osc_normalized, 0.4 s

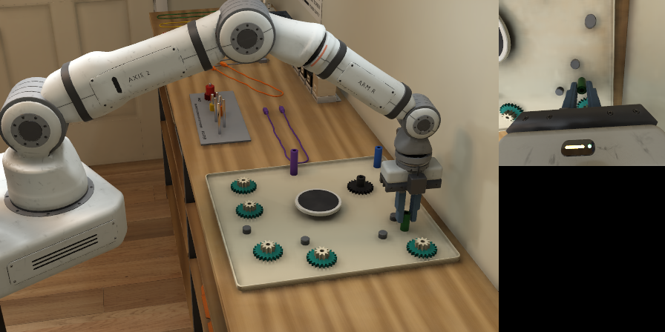R 637 -396 40, 0 0 -100, 85 -53 0, 17. Base. Camera -367 -1116 837, 55 67 -49, 77 -64 -1

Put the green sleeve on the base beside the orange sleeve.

[0.005, 0.232, 0.288, 0.000, 0.000, 0.000, 0.84, 0.000, 0.000, 0.000]
